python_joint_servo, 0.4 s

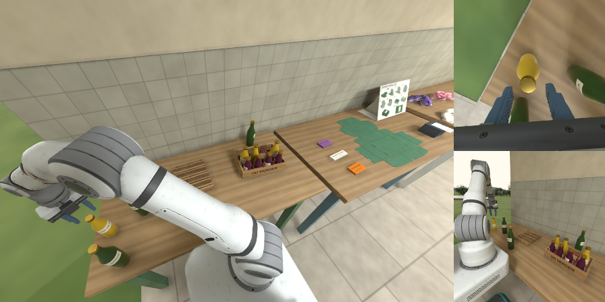R joints -56 42 78 0 60 20, 419 523 201, 0 0 -100, 59 -81 0, 46. Torso joints 536. Base. Camera -1 119 769, 65 -27 -71, -39 -92 0
arm.servo_j([-0.970, 0.732, 1.367, -0.004, 1.042, 0.343])
arm.gripper.move(0.046)
torso.move(0.536)
base.move(0.000, 0.000, 0.000)

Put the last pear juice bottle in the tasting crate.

arm.servo_j([-0.972, 0.743, 1.372, -0.002, 1.023, 0.343])
